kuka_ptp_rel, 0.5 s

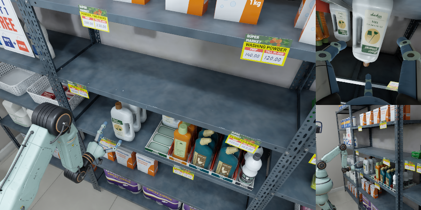R joints -2 47 136 6 -99 -68, 545 -11 139, 100 -8 1, 7 93 37, 134, tips 0 -65 146, 70 40 147, -69 40 147. Torso joints 313. Base. Camera -35 -557 1071, 66 30 -69, 42 -91 0

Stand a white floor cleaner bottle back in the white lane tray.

PTP_REL {A1 -4.25, A2 -0.30, A3 -1.27, A4 4.17, A5 1.49, A6 -18.09}
GRIP(134.2)
